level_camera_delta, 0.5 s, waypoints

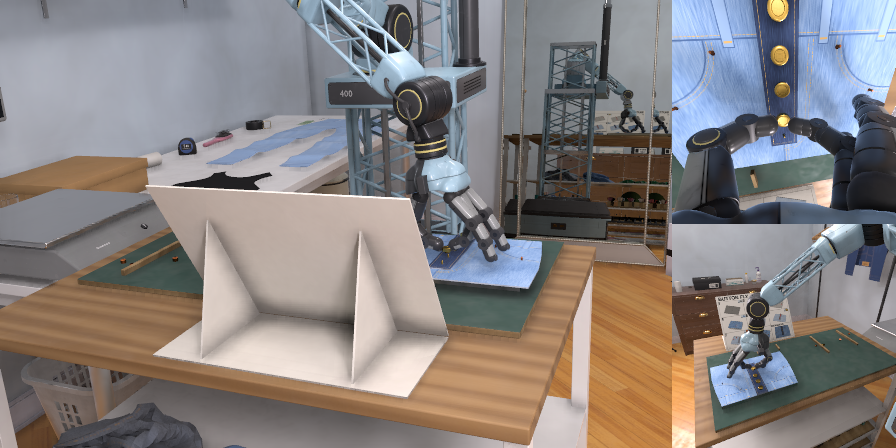R 177 466 1336, 12 99 -8, 85 -14 -50, 11, tips 0 -19 158, 30 97 176, 0 15 160, -30 95 176. Base. Camera 520, -2 29 96, 100 7 0

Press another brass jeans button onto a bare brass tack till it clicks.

R500505500500500500489t500506497i500500500m500490495r500500500 B500500500
